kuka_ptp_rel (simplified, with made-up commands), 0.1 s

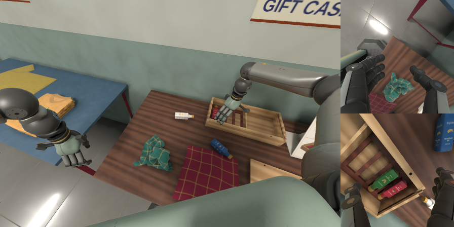R joints 91 58 -110 75 -72 5 -7, 545 -480 923, -1 -1 -100, -42 91 0, 126, tips 0 -89 137, 23 88 138, 0 87 138, -23 87 139. L joints 123 58 -131 128 -70 6 -26, 410 301 1015, -1 0 -100, 100 -1 -1, 56, tips 0 38 145, 23 -36 146, 0 -36 146, -23 -36 146. Torso joints 812. Base. Head -12 50. Camera 130 -17 1534, 63 -13 -77, -21 -98 0

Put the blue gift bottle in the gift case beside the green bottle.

R: PTP_REL {A1 -0.68, A2 2.04, A3 1.38, A4 4.04, A5 -0.41, A6 -1.54, A7 8.03}
L: GRIP(55.3)
